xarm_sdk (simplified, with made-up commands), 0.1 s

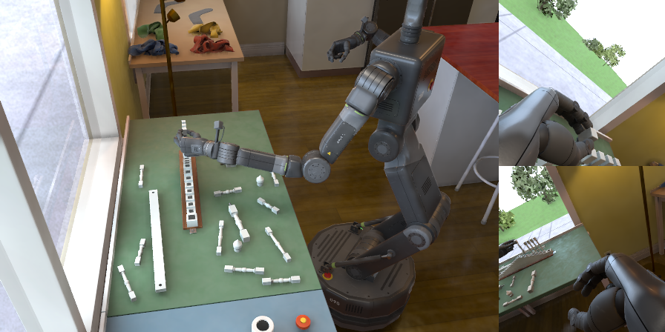R 372 -293 1077, -22 84 -50, 97 25 0, 24, tips 15 27 124, 24 66 125, 6 66 125, -10 40 66, -22 39 59. L 592 503 1011, 83 -55 -12, -56 -83 -1, 10, tips 15 -33 124, 24 -57 126, 7 -58 125, -10 -43 56, -22 -42 51. Base. Camera -415 1511 1893, 47 -66 -59, -82 -58 0
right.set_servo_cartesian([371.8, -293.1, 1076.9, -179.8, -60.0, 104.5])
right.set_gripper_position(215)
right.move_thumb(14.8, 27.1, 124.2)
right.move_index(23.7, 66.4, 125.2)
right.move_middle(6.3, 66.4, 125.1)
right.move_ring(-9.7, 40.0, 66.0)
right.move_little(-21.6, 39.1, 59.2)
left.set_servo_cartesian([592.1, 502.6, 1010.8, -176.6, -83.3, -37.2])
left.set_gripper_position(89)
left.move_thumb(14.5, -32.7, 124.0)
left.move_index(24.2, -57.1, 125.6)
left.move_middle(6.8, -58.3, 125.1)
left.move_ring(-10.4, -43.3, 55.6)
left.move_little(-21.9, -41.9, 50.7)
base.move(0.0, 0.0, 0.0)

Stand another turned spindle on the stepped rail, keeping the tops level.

right.set_servo_cartesian([372.0, -293.2, 1076.8, -179.9, -60.0, 104.5])
right.set_gripper_position(216)
right.move_thumb(15.5, 26.5, 124.3)
right.move_index(23.7, 66.5, 125.2)
right.move_middle(6.3, 66.6, 125.2)
right.move_ring(-9.8, 40.0, 66.2)
right.move_little(-21.3, 39.1, 58.5)
left.set_servo_cartesian([602.0, 493.5, 997.7, -179.4, -85.7, -34.5])
left.set_gripper_position(0)
left.move_thumb(15.9, -52.9, 116.9)
left.move_index(22.2, -47.6, 122.3)
left.move_middle(6.0, -48.7, 121.2)
left.move_ring(-10.7, -43.6, 55.4)
left.move_little(-21.5, -41.9, 50.6)
